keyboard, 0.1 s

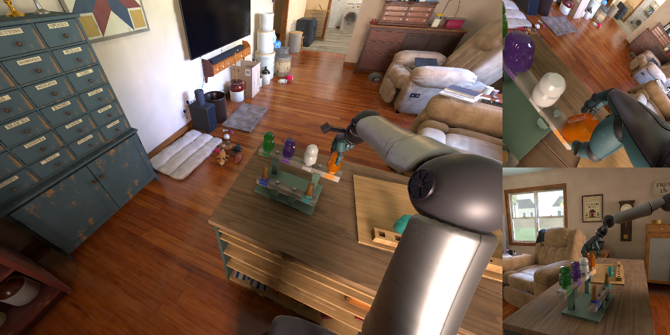R 337 506 593, 2 100 -5, 19 4 98, 50, tips 15 13 124, 24 78 126, 6 79 126, -10 41 57, -22 41 51. Base. Camera 735, 0 69 73, 100 0 0

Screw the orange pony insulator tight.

> q12 j1 x1
